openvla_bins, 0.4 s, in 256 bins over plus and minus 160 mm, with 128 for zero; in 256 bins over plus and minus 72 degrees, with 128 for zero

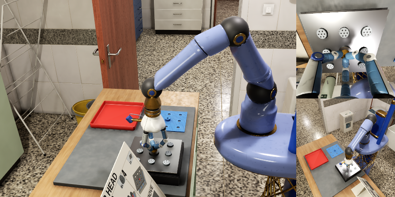R 22 185 1200, 4 88 48, 68 -37 63, 6, tips 0 -16 142, 7 4 139, -8 4 139. Base. Camera 841, -5 -88 -48

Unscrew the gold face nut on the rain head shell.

128 128 128 128 128 128 96 128 120 132 146 139 135 112 137 135 128 128 128
